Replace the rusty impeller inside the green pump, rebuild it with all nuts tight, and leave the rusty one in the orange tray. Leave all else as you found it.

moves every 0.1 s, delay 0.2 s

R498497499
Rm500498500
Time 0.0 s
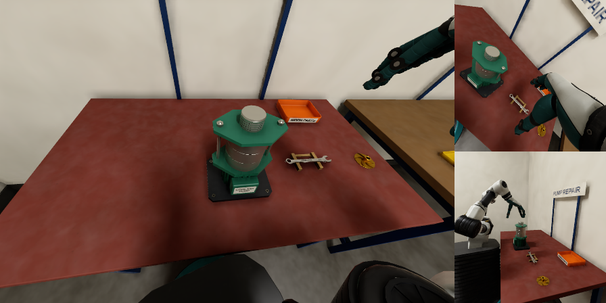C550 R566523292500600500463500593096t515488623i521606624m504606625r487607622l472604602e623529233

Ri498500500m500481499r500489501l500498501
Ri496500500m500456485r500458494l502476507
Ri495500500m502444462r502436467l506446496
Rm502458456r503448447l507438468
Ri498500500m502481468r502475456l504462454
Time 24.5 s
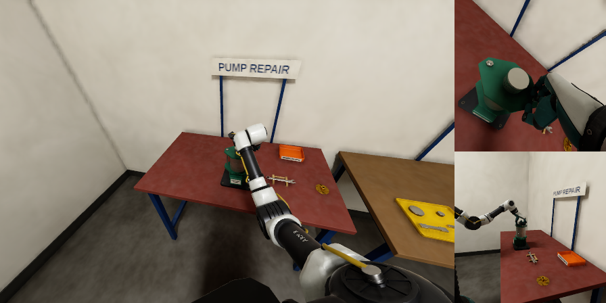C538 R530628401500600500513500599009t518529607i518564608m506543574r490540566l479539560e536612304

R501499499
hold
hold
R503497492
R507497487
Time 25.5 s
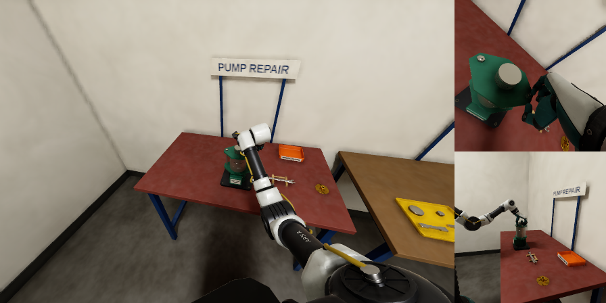C538 R530627400500600500513500599011t518530607i517568609m506543574r490540566l479539560e536613303

R498499518i501495498
R509497515i500498499
R513498503i500500501
R515498497
R516498496i500501500
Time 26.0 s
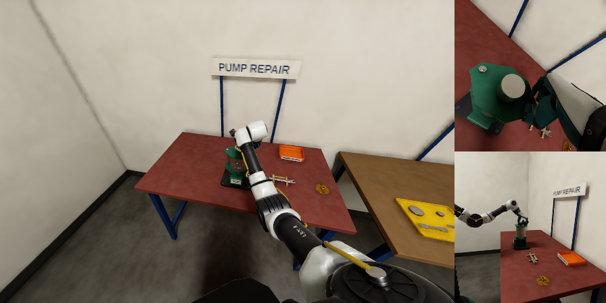C538 R530628405500600500513500599010t519529607i518564607m506543574r490540566l479539560e535609307

R511498488t496502499
R502499480t495503498
R492500483
R486498494t500500499
R482497499t501499500
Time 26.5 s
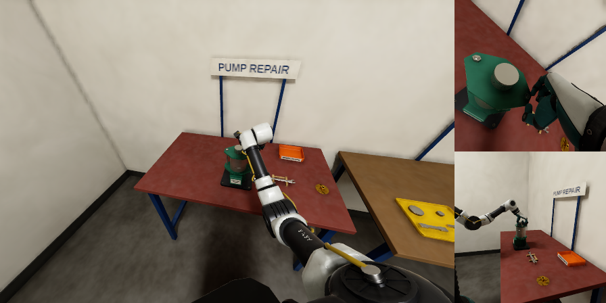C538 R533628399500600500513500599009t517530606i518565608m506543574r490540566l479539560e539613303

R481498499
R493499502i501496499
R506499506
R511497506
R506498503
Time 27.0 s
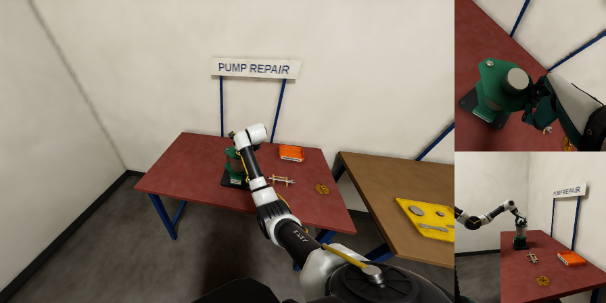C538 R530628401500600500513500599010t517529606i518564608m506543574r490540566l479539560e536612304

Ri499500500
hold
hold
hold
R504498491
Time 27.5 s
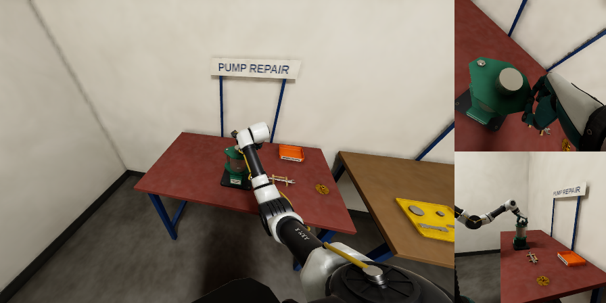C538 R531628402500600500513500599010t517529606i518564608m506543574r490540566l479539560e536611305

R507499486
R503499490
R492500497
R484499500i500497499
R480499500
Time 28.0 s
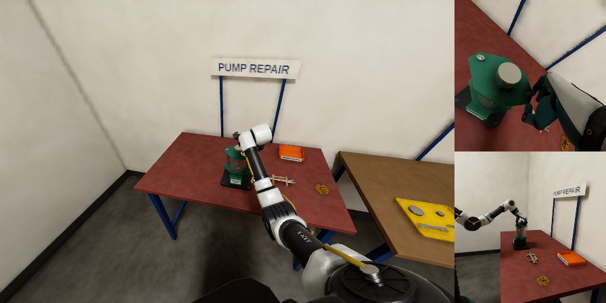C538 R532628400500600500513500599011t517529606i517567609m506543574r490540566l479539560e538613303

R488499509
R498498518i501495498
R509497515i500499500
R513498504
R515499497
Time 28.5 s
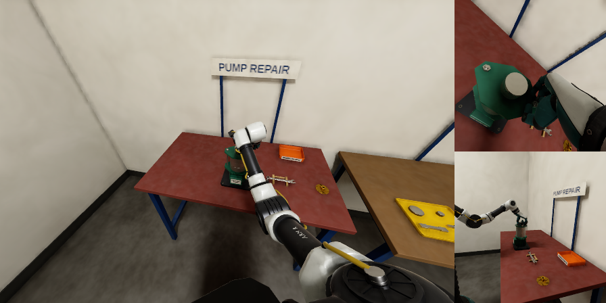C538 R529628405500600500513500599010t518529606i518564607m506543574r490540566l479539560e535609307

R516498496i500501500
R511498487t496502500
R503499480t494503499
R492500483t498502499
R486497494
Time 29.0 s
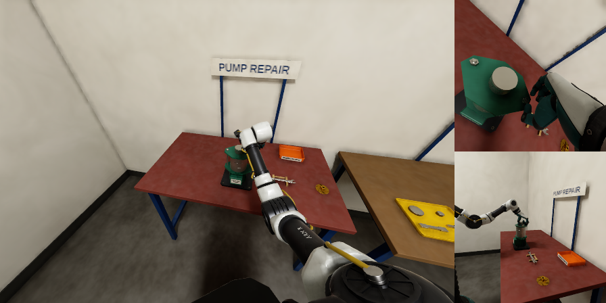C538 R534628401500600500513500599010t517529607i518565608m506543574r490540566l479539560e539612304

R482497499t501500500
R481498500i500498499
R488498509i501496499
R499498518i501496499
R509497515i500499500
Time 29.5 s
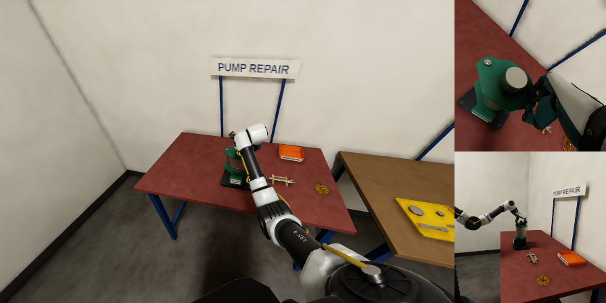C538 R527628401500600500513500599010t517529606i517565608m506543574r490540566l479539560e534612304

R513498504
R515498497
R516499495
R512499487t495500500
R504499479t494502499
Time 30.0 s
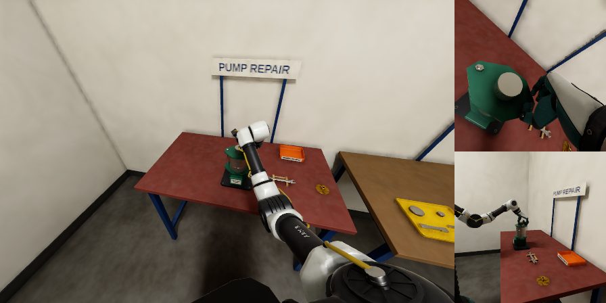C538 R533627404500600500513500599012t522527607i518564608m506543574r490540566l479539560e538610306

R493499483
R486498494t500501500
R482498500t501500500
R481498500
R489498508
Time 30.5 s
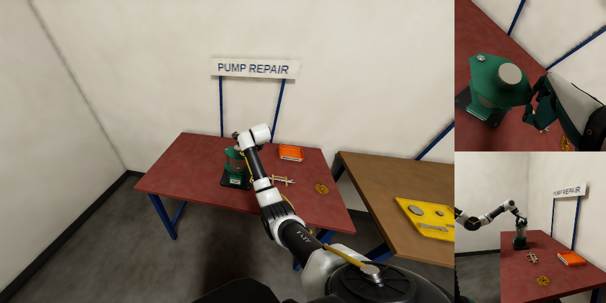C538 R530628400500600500513500599011t517529607i517567609m506543574r490540566l479539560e536613303

R500497518i500498499
R509498515
R513498504
R514499497
R516498495
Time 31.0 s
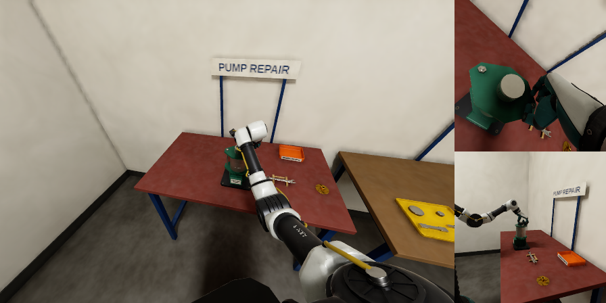C538 R530628405500600500513500599011t519528607i518565608m506543574r490540566l479539560e535609307

R511498488t497502499
R501499480t497503499
R491499483t499502499
R486498493t500501500
R483497499t501500500
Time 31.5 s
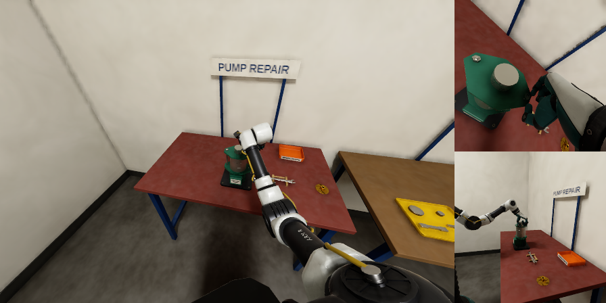C538 R533628399500600500513500599009t517530606i517565608m506543574r490540566l479539560e538613303

R482498499
R494498501
R507498506
R512498507
hold
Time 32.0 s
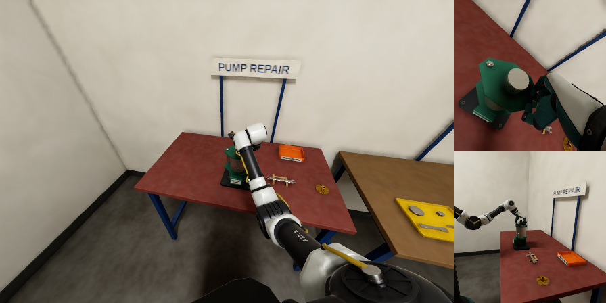C538 R530627401500600500513500599009t518530606i518565608m506543574r490540566l479539560e536612304

hold
hold
hold
hold
R500498498500508500500
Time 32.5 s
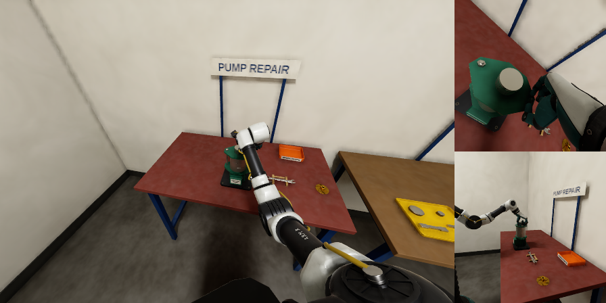C538 R531628402500600500513500599009t518530606i518565608m506543574r490540566l479539560e536611305

R500498498500515500500
R499497498500518500500
R499497499500516500500
R499498499500510500500
hold
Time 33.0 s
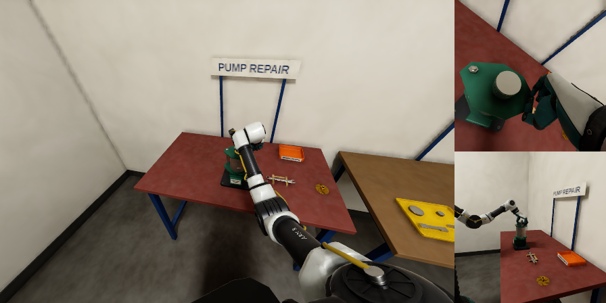C538 R531627402500600500533500594009t518530606i518565608m506543574r490540566l479539560e532610305

hold
hold
Rt500505500i501495500
hold
hold
Ri500495500
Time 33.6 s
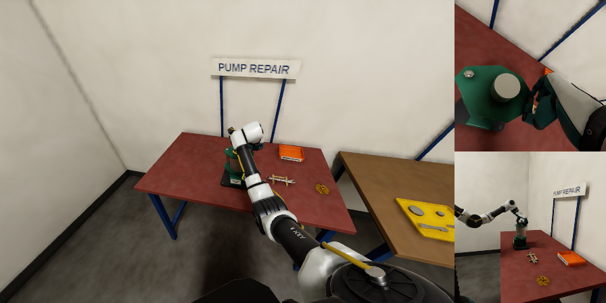C538 R531628402500600500536500593006t518532606i518562608m506543574r490540566l479539560e531610306

Ri500495500
Rt500501498i500496498
R500498498t502512492i503487491m500500498r500500497l500500498
Rt503522485i505479483m500500497l501500497
R499498498500498500500t504524484i506477482m500500497r500500497
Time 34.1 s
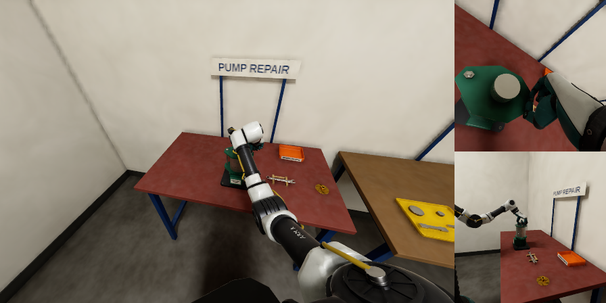C538 R531628402500600500536500593002t518534606i518558608m506543574r490540566l479539560e531610305

R499497498500493500500t503526483i506475481m500500497r500500497l501501497
R499497498501492500500t503526482m500500497r500500497
Ri506474480m500500497r500500497l500500498
R499497499500498500500i506474479m500500497r500500497l500500498
R499496499
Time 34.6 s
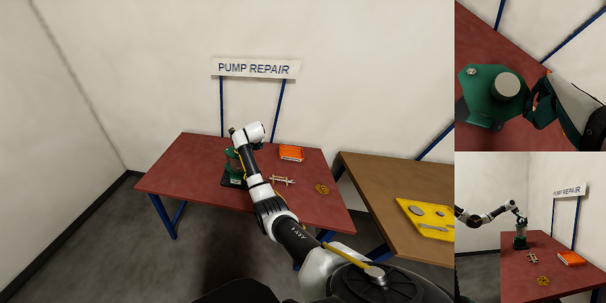C538 R531627402500600500529500596000t519536606i518559608m506543569r490540561l479540555e533611305

Rm500500497r500501497l500501498
R499496498
R499495498
R500494498m500501498r499501499l500501498
R500494499
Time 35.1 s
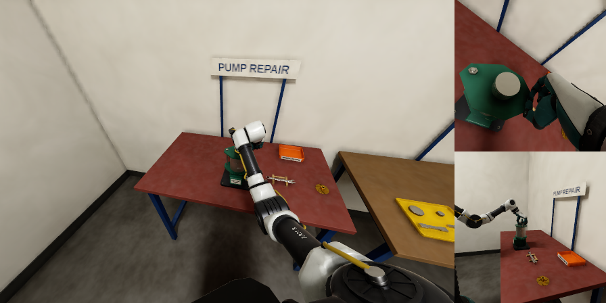C538 R531626402500600500528500596000t519536607i519559609m506543565r490541557l479541552e533610306

R500493499
R499494499m500501499r500502499
hold
hold
hold
